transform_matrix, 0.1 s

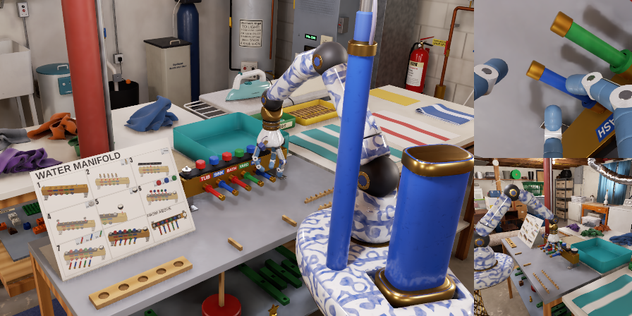R 519 143 101, -1 0 -100, 92 40 0, 50, tips 0 -54 146, 19 11 147, -19 11 147. Base. Camera -983 645 856, 88 -23 -41, -24 -97 2
matrix: -0.401 0.916 -0.007 0.519 0.916 0.401 0.004 0.143 0.006 -0.005 -1.000 0.101; gripper: 0.050; thumb: 0.000 -0.054 0.146; index: 0.019 0.011 0.147; middle: -0.019 0.011 0.147
base: 0.000 0.000 0.000

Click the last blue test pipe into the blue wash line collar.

matrix: -0.401 0.916 -0.007 0.501 0.916 0.401 0.004 0.136 0.006 -0.005 -1.000 0.139; thumb: 0.000 -0.055 0.147
